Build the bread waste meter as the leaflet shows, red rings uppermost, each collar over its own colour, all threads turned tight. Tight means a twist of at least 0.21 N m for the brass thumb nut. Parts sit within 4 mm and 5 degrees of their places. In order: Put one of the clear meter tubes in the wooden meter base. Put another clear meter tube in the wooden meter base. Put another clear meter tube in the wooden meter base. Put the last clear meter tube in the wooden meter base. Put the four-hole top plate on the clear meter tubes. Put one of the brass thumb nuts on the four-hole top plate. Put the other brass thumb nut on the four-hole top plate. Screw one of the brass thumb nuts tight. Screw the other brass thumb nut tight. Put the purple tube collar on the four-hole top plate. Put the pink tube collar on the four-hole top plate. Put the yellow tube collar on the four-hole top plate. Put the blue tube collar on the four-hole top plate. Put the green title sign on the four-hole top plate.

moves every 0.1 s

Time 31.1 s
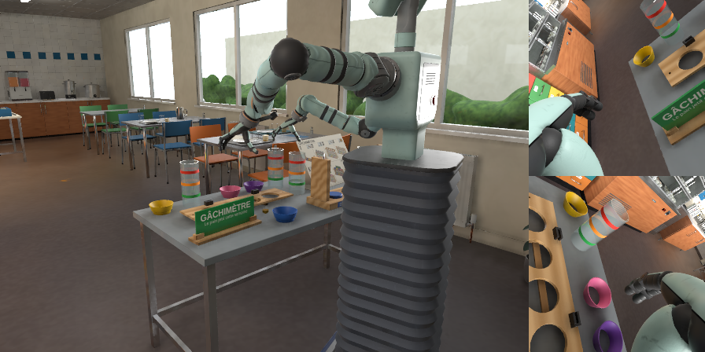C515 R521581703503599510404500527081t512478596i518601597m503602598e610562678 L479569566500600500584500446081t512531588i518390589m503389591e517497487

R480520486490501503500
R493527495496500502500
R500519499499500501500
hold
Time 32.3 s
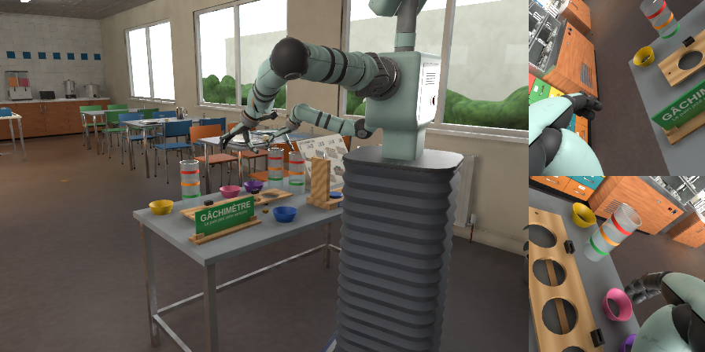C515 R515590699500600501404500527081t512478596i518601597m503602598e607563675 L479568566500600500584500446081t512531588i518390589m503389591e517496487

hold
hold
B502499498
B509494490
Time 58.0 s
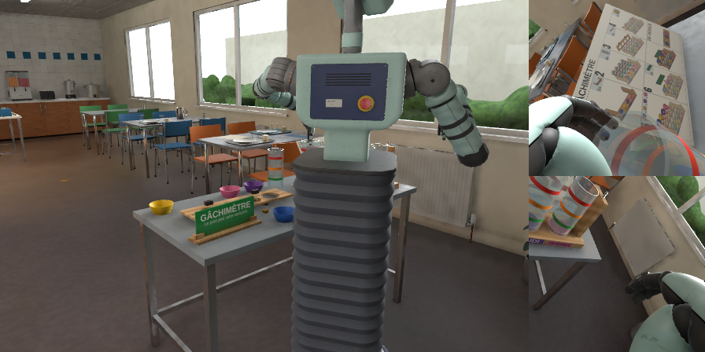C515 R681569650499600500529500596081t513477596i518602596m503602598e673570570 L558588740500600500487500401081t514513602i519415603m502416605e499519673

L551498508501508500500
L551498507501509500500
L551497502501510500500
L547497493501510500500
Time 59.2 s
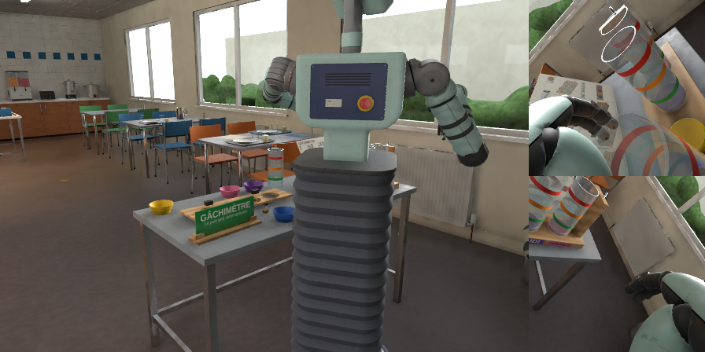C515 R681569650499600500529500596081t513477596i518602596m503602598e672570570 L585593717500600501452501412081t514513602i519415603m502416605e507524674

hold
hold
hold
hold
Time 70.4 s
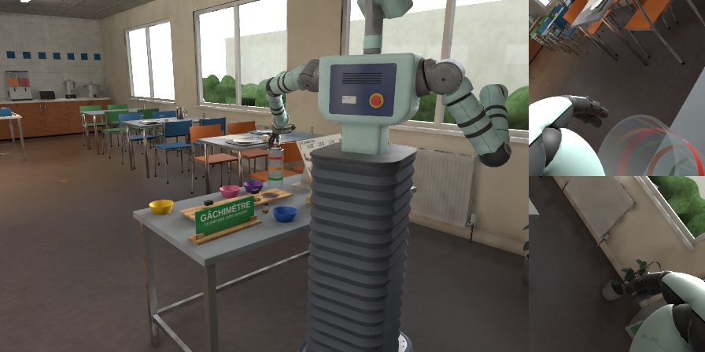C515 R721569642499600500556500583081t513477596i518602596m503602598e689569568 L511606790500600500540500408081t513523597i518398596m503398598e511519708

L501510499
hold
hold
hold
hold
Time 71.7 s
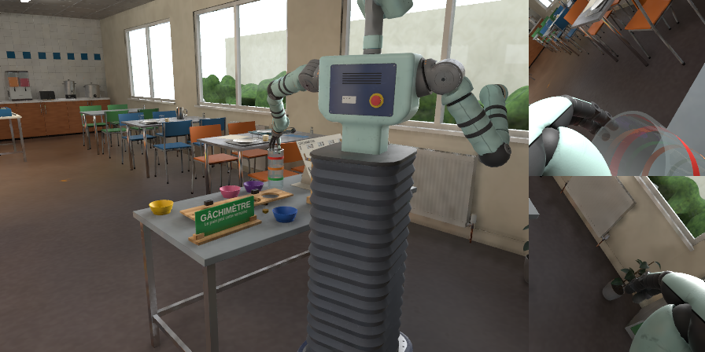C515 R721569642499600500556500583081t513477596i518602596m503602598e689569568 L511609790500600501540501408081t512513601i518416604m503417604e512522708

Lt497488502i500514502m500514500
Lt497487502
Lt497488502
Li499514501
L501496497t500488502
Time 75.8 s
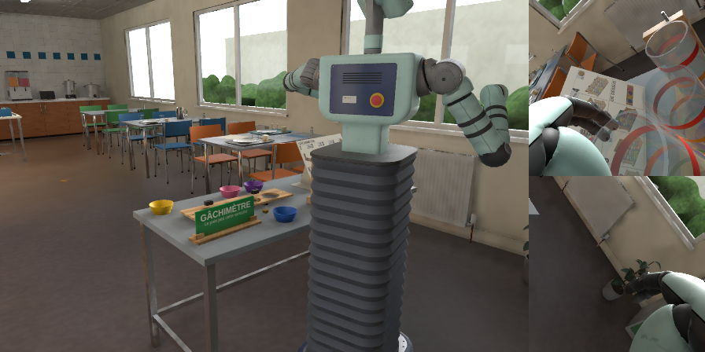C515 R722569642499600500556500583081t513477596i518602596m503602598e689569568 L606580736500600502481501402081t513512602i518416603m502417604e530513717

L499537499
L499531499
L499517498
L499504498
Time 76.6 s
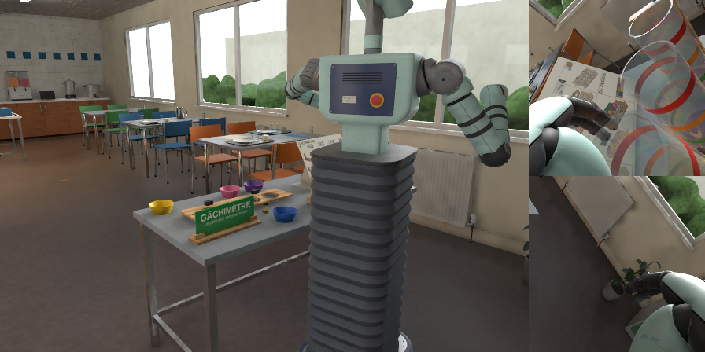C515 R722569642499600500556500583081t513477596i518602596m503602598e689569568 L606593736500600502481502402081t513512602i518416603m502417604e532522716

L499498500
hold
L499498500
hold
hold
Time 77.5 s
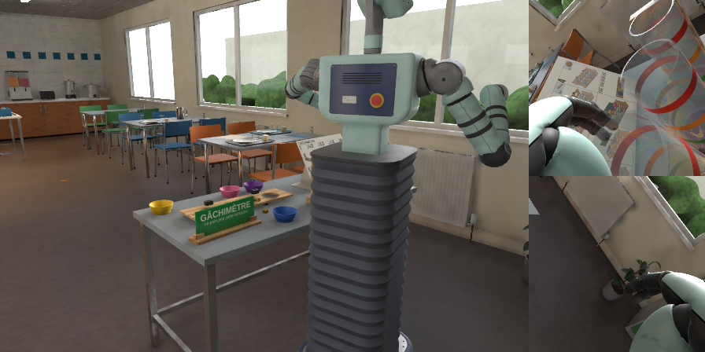C515 R722569642499600500556500583081t513477596i518602596m503602598e689569568 L606594737500600502481502402081t513512602i518416603m502417604e532521716

L500503500
L499503500
L499502500
L499501499
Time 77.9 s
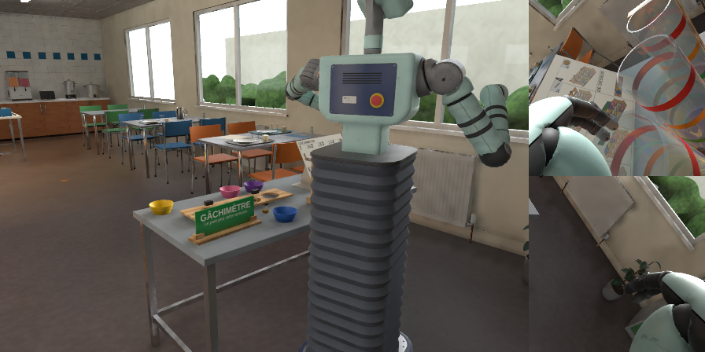C515 R722569642499600500556500583081t513477596i518602596m503602598e689569568 L606597737500600502481502402081t513512602i518416603m502417604e533523716

L499501499
L499501499
L499502499
L500503499
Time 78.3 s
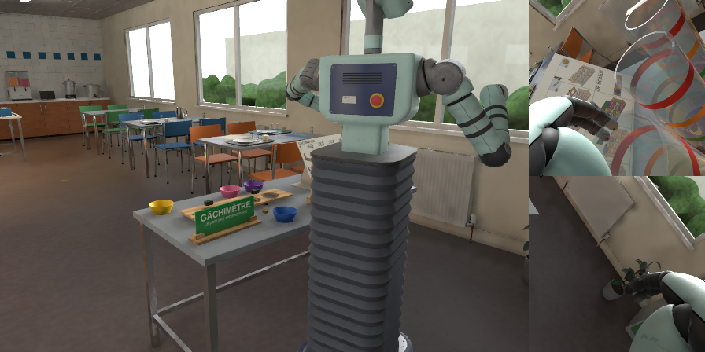C515 R722569642499600500556500583081t513477596i518602596m503602598e689569568 L606598737500600502481502402081t513512602i518416603m502417604e533523716

L500503499
L499503499
L499501499
hold
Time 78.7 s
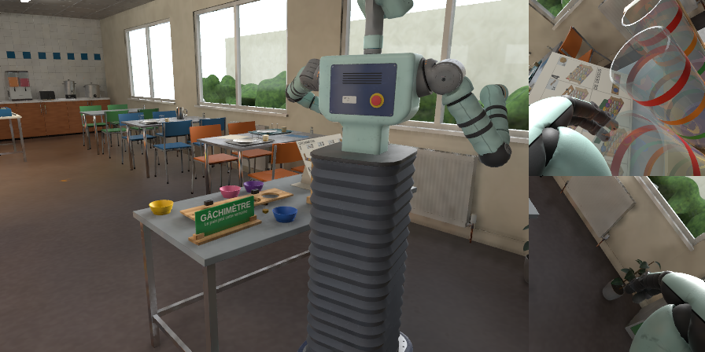C515 R722569642499600500556500583081t513477596i518602596m503602598e689569568 L606600737500600502481502402081t513512602i518416603m502417604e533525715

hold
R494493509500499500500t500504503i500494504m500495504 L499499499t499494501i500506501m500507500
R489487519t500511506i500489507m500489507 Lt500501500i500500501m500501500
R486484525500498500500t500511506i500488507m500488507 Lt500501499i500499500m500499500
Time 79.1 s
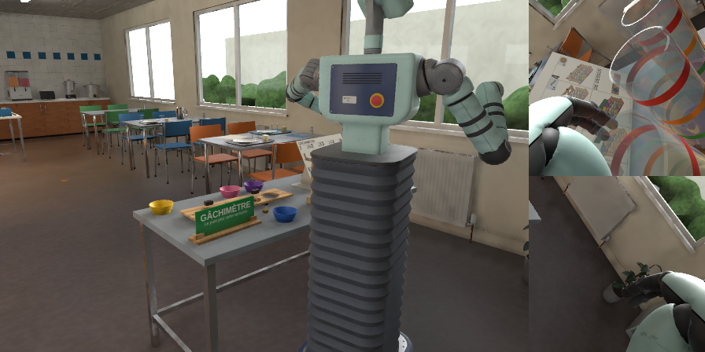C515 R719566647499600500555500583081t513483600i518595601m503595603e691568572 L606600737500600502481502402081t513513601i518414603m502416604e533525715

R484482528t500509505i500487506m500487504 L499498500t500502499i500499500m500499500
R483481529500498500500t500507503i500487503m500488501e508493532 Lt499502499i500499500m500498500
R483481529501498500500t500510502i500490501m500488500 L500495499t497502499i500498500m500497500
R483481529501498500500t500511501i500490500m500488500 L501479499t501508496i500492498m500488497
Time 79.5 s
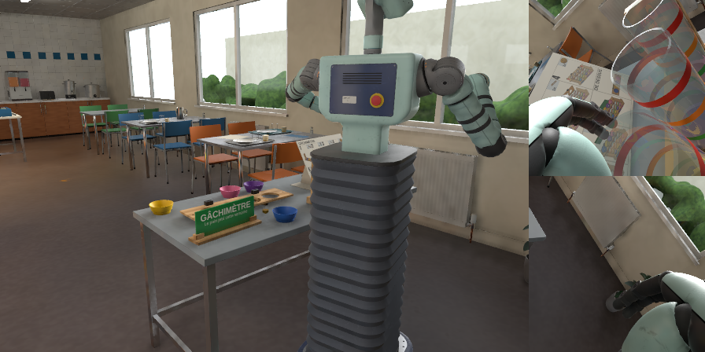C515 R711558661499600500553500585073t513494604i518580605m503579605e695565585 L606598737500600502481502402081t511516600i518412603m502413604e533524715

R484481528500498500500t500510500i500489499m500488500 L504462498500501500500t501513492i500484492m501484493
R484482528500497500500t500511500i500488500m500488500 L513455496499503500500t501510494i500487493e505474506
R484482528t500512500i500493500m500495500 L523454495499504500500t498504496i500493495m501494496
R484482528501498500500t500512500i500494500m500495500e498487532 L528454494500505501500t500499500i500499499
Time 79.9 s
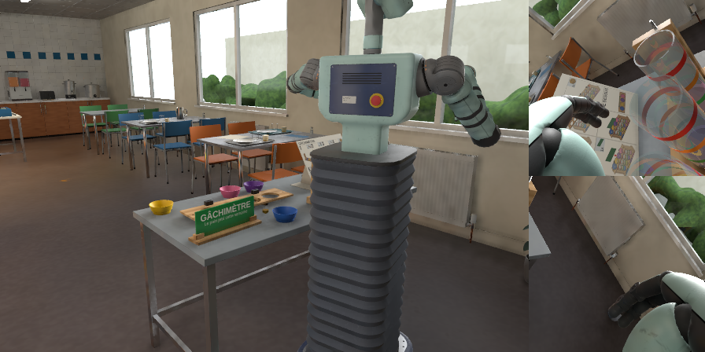C515 R704550674500600499550501587047t513508605i518568605m503568605e697558599 L613579736501600501476501403081t512527593i518398596m503398598e535515718

R484481528501498500500t500503500i500497500m500499500e496487532 L529454493500506501500t500497502
R484481528501498500500t500509499i500491499m500494499e497485531 L529454493499506500500t501497502
R483482528501497500500t500503500i500499500m500498500e496484530 L528454493499506500500t500497501
R483481528t500508500i500496500m500497500e495483529 L528454493500506500500t500498501
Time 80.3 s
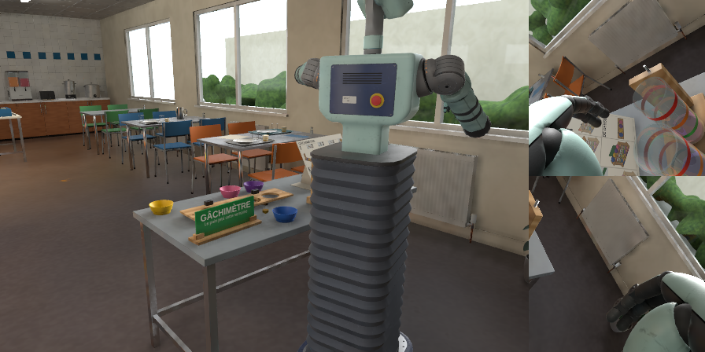C515 R697543687499600500547501588035t513515604i518562605m504564605e695552613 L627559734500600500467500406081t513523596i518399597m503398598e544505720

R484481527500498499500t500499501i500503501m500501501e493482528 L528454493500506500500
R484482526500498499500t500498500 L528454493499506500500
R485483525501498500500m500501500 L527456494499505500500
R488486520 L523462494500504499500
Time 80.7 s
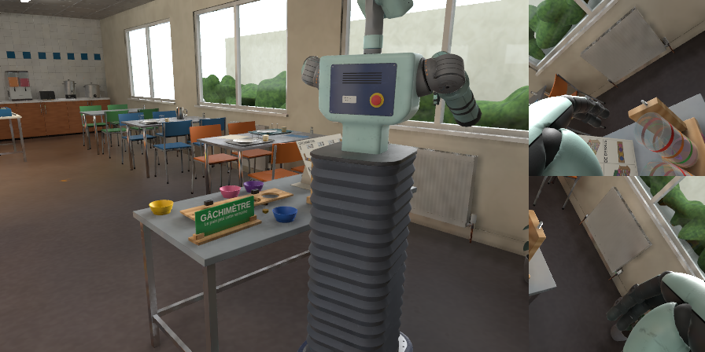C515 R690536699500600499544501590038t513514604i518564606m504564605e692543625 L639540732500600499459499409081t513523596i518399597m503398598e554495719

R491489514501499500500 L518470495500504499500
R495493507501499500500 L510482497
hold
L499498498501500500500
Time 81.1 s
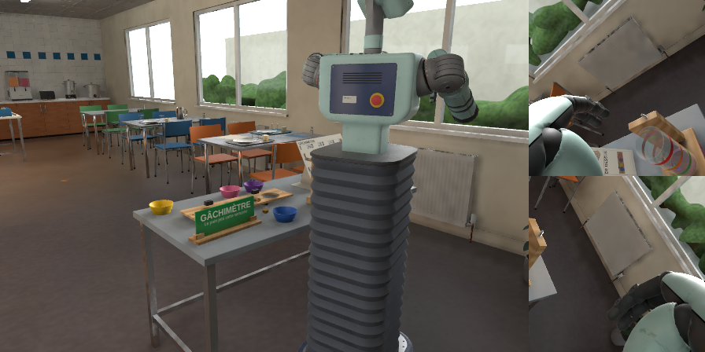C515 R688534703500600500544500590038t513514604i518564606m504565605e691540629 L643534731500600499457499410081t513523596i518399597m503398598e558492719

R499498498
hold
hold
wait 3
B499500503
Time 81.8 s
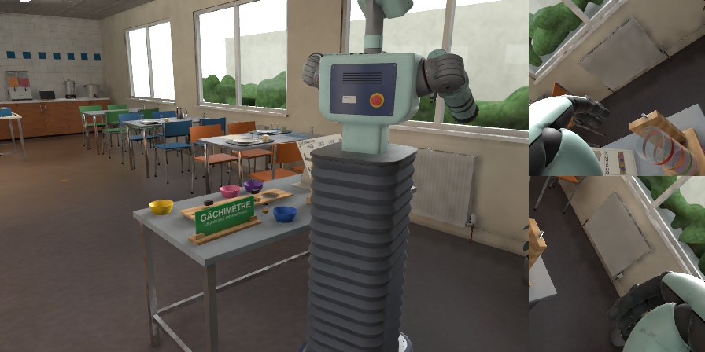C515 R688534703500600500543500590038t513514604i518564606m504565605e691540629 L643534731500600500457500410081t513523596i518399597m503398598e558492719

B496501513
B491502526
R497497497 L497498498 B486503539
B482504550
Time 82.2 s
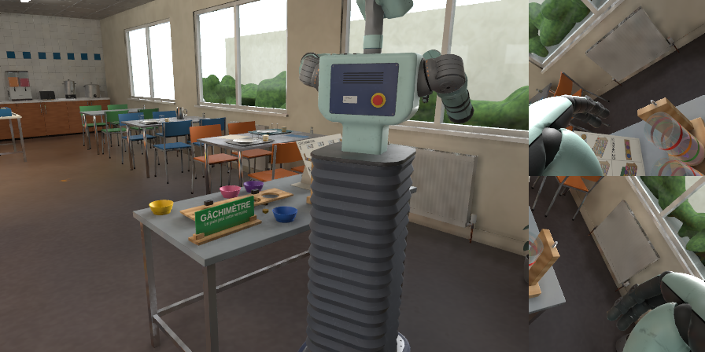C515 R679535707499600500536500593038t513514604i518564606m504565605e686540633 L631534732500600500464500407081t513523596i518399597m503398598e546491713

B478505560
B476505567
B474505571
B474505572
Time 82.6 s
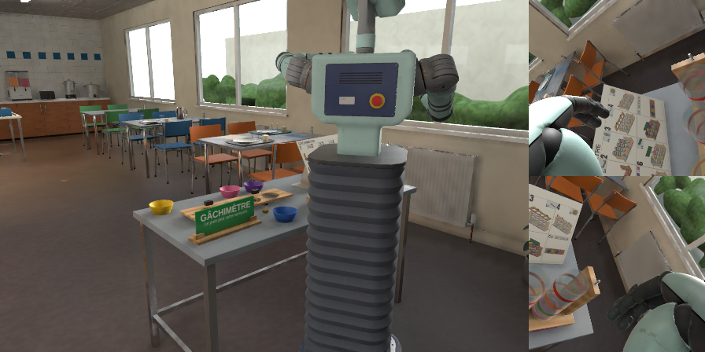C515 R652534713500600500520500598038t513514604i518564606m504565605e671540643 L601534729500600500480500402081t513523596i518399597m503398598e518491693

B475505571
B476504567
B478504560
B482504551
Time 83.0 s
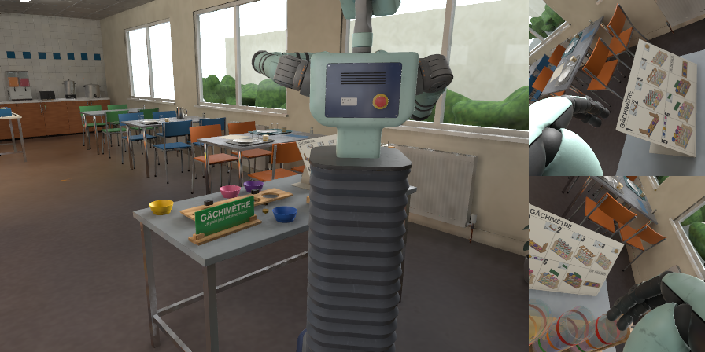C515 R618534714500600500497500600038t513514604i518564606m504565605e654540650 L564534718500600500504500400081t513523596i518399597m503398598e495492668

B486503539
B490502526
B495501513
B499502508
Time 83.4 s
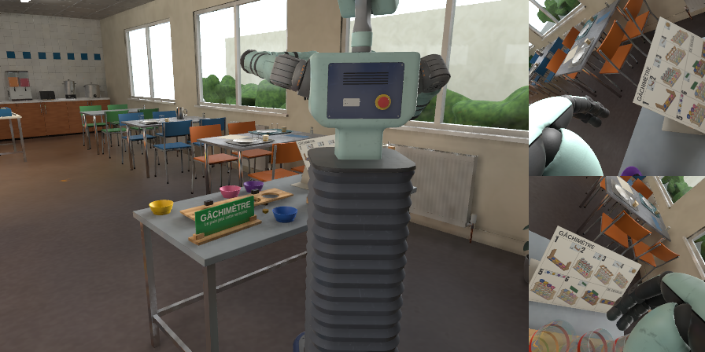C515 R604534712500600500488500599038t513514604i518564606m504565605e647540652 L550534711500600500513500401081t513523596i518399597m503398598e486492656

B500506515
B499511528
B499515540
B498519551
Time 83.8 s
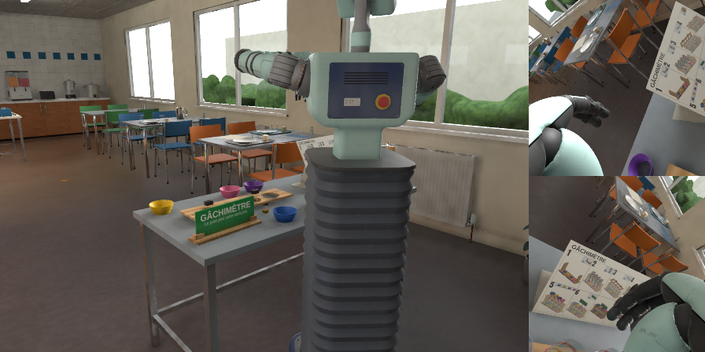C515 R591534715499600500480500598038t513514604i518564606m504565605e636540657 L537534710500600500521500402081t513523596i518399597m503398598e476492647

B497523561
B497525568
B497526571
B496527572
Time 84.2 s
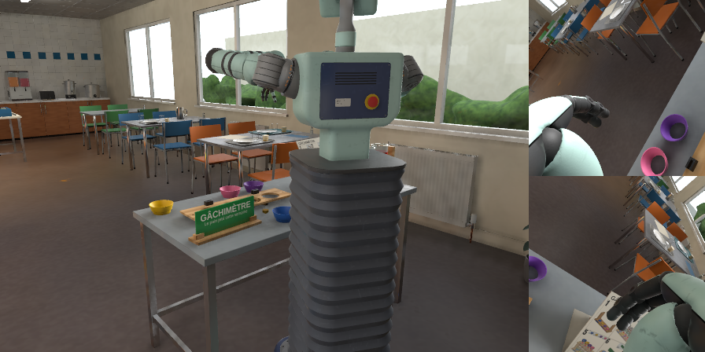C515 R551534712500600500460500592038t513514604i518564606m504565605e609540666 L499534696500600500540500408081t513523596i518399597m503398598e454492623

B496527571
B497524566
B497521559
B498519549
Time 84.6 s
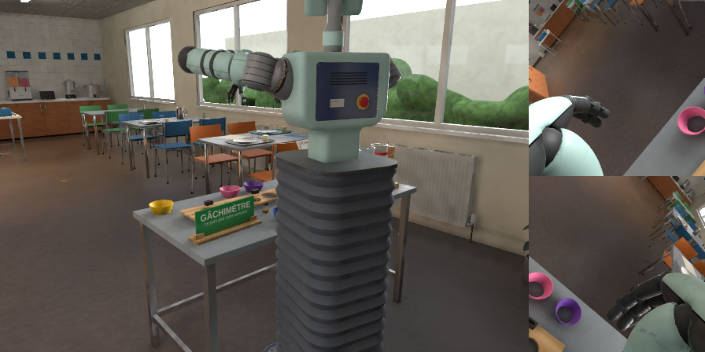C515 R513534702500600500442500582038t513514604i518564606m504565605e580540668 L466534676500600500558500418081t513523596i518399597m503398598e437492595

B498515538
B499509525
B500504511
hold
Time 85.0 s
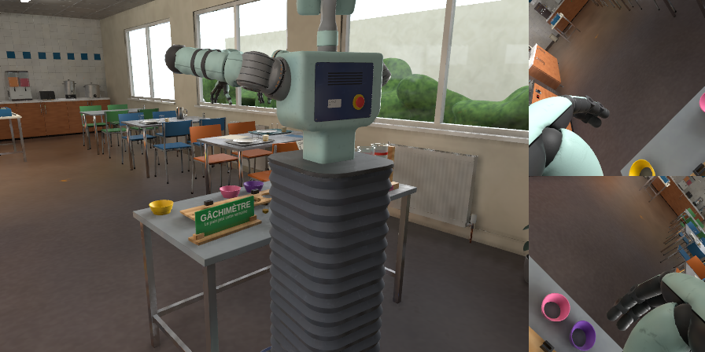C515 R499534695500600500436500577038t513514604i518564606m504565605e568540668 L454534665500600500564500423081t513523596i518399597m503398598e431492583

hold
hold
hold
hold
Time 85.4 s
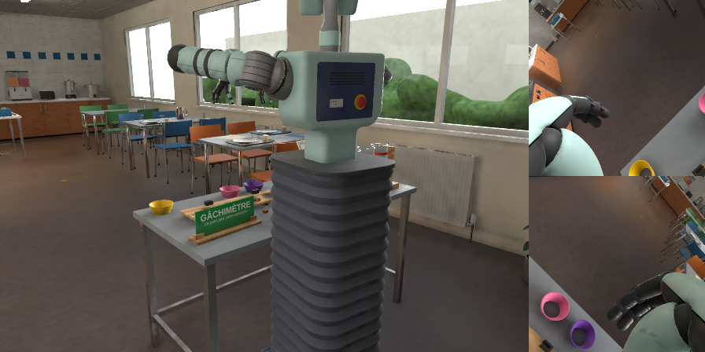C515 R500534696500600500436500577038t513514604i518564606m504565605e568540668 L455534666500600500564500423081t513523596i518399597m503398598e431492583

hold
hold
hold
hold
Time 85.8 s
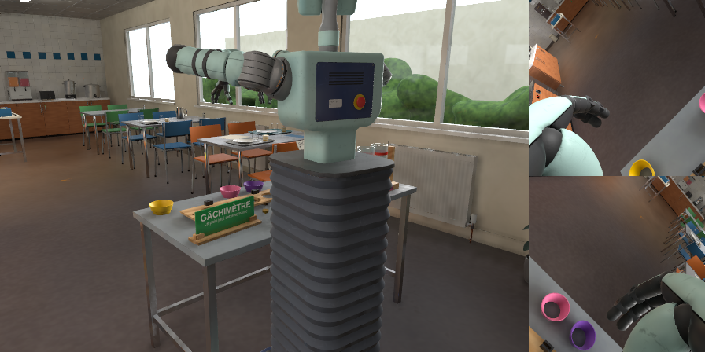C515 R500534696500600500436500577038t513514604i518564606m504565605e568540668 L455534666500600500564500423081t513523596i518399597m503398598e431492583

R502499499 L502499500
R501503499e503502503 L501503499e500504501
R501509499e505506506 L500509498e500510501
R501514499e505511507 L500515499e500516501
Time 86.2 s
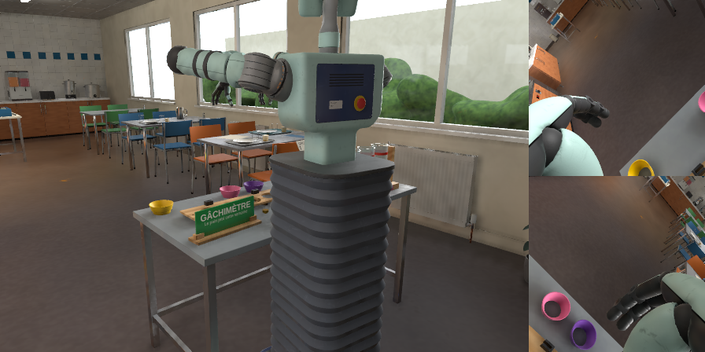C515 R500536696500600500436500577038t513514604i518564606m504565605e569542669 L455536666500600500564500423081t513523596i518399597m503398598e431494583

R500518499e505514507 L501519500e500520502
R501523500e507517507 L501522500e499522502
R501524500e507518507 L501523499e499523502
R501521499e505517507 L501521499e499522502
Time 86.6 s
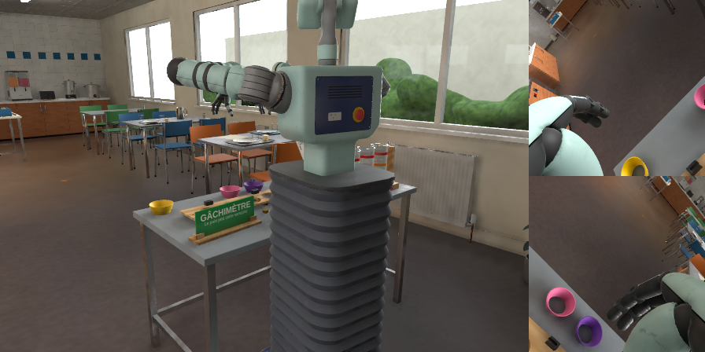C515 R500546696500600500436500577038t513514604i518564606m504565605e572549672 L455546666500600500564500423081t513523596i518399597m503398598e431503584

R501518498e504515507 L501518499e499520502
R501518499e504515507 L501518498e499520503
R501518499e504515507 L501519498e498520503
R501517499e503514507 L501518499e498520503
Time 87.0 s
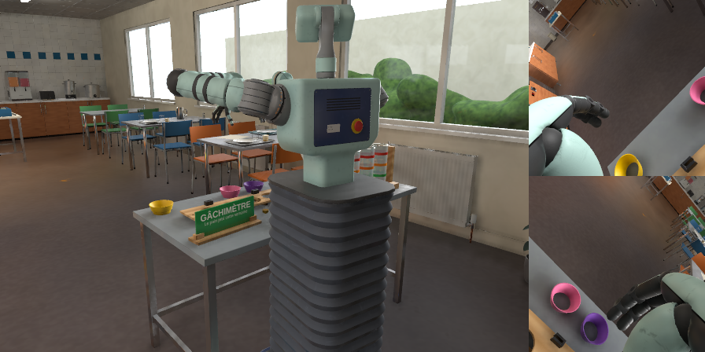C515 R500557696500600500436500577038t513514604i518564606m504565605e575557675 L455557666500600500564500423081t513523596i518399597m503398598e430512584

R501516499499500500500e503513507 L501515500e498518503
R501517499e504513508 L501517499e498518503
R501518499e504514508 L501518499e498520503
R501518499e504513509 L500518499e498520504
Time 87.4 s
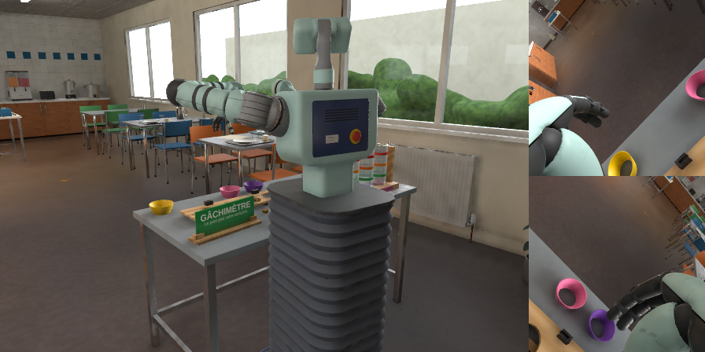C515 R500566696500600499436501577038t513514604i518564606m504565605e576563678 L455566666500600500564500423081t513523596i518399597m503398598e428520585

R501518499e505512510 L501518499e497520504
R501518499e505512510 L501518499e497520504
R501517499e505510510 L501517499e497519504
R501517499e506507511 L501517499e497519504
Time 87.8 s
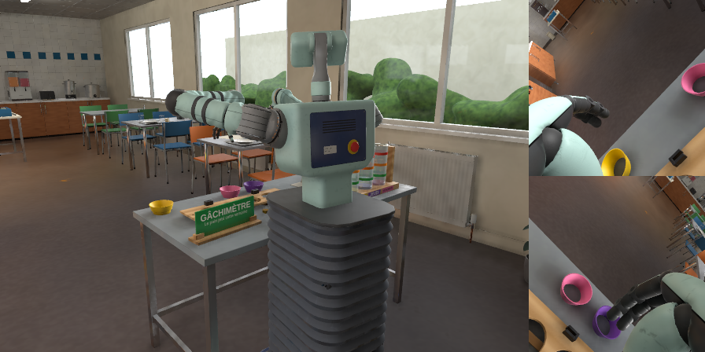C515 R500573696500600499436501577038t513514604i518564606m504565605e579568683 L455573666500600500564500423081t513523596i518399597m503398598e427529586

R501515499e507504512 L501516499e497518504
R501511498e506500512 L501511498e497515503
R501504498e506494510 L501505498e498509502
Re505490505 Le500502501
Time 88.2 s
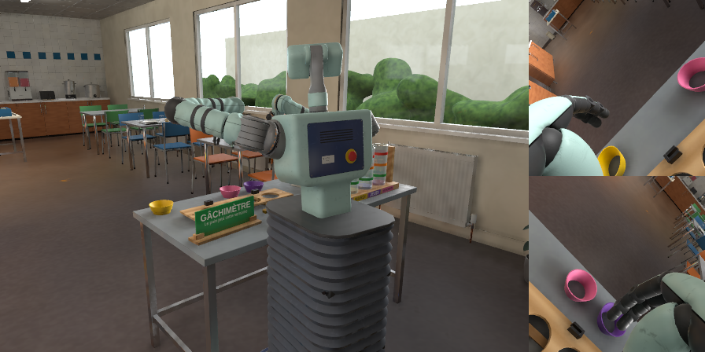C515 R500580696500600500436500577038t513514604i518564606m504565605e582567688 L455580666500600500564500423081t513523596i518399597m503398598e425534587

R501498498500500500500 L501498498
hold
hold
hold
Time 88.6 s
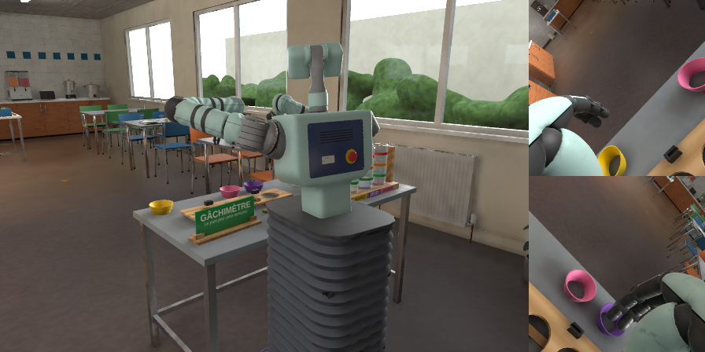C515 R500579695500600500436500577038t513514604i518564606m504565605e583565689 L455579666500600500564500423081t513523596i518399597m503398598e426534587

R498509506 L496510504t500498502i500504503m500503503
R496519512 L493519507t500491505i500509506m500509506
R494525516 L490525509t500489506i500512507m500512507
R493527517 L489527511t500490505i500513506m500513505
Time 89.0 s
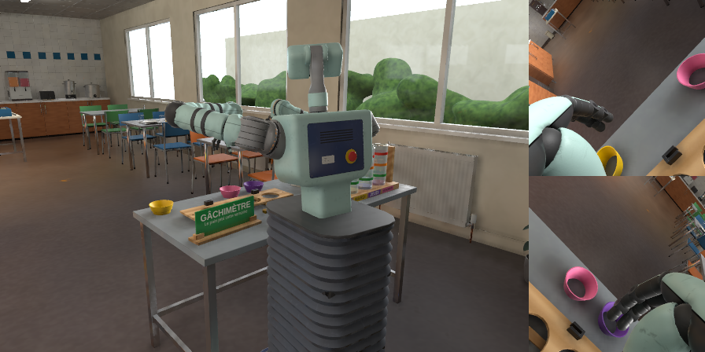C515 R498587700500600499436501577038t513514604i518564606m504565605e582570687 L452587669500600500564500424081t512516600i518406602m503406603e425539588

R493529518 L489528511i500513503m500512502
R493529518501500501500 L489529510t500496502i500510502m500511501
R493528518 L489529510t500492502i500509500m500512500
R493529518 L488529511t500490501i500511500m500512500
